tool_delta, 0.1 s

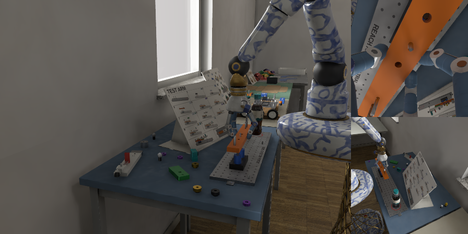R 227 326 1054, 1 100 -2, -92 2 39, 36, tips 0 -39 147, 18 11 144, -15 11 144. Base. Camera 445, 0 24 97, 100 2 0

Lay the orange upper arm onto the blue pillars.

R500500504500500500484t500524492i502487498m500485496 B500500500
